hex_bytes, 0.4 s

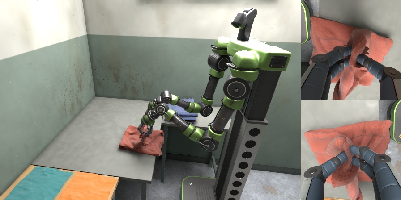R 14 792 1210, -18 98 2, 95 18 -25, 2, tips 0 -14 146, 12 6 147, -12 5 146. L -25 792 1022, -18 98 2, -98 -18 3, 2, tips 0 17 144, 12 -3 145, -12 -1 146. Base. Camera 1760, 1 46 89, 100 -2 0

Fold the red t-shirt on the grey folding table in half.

81798D93D8417FA800FFF80080080080080080080080080084C66E9267B77F4805FFF800800800800800800800800800800800800
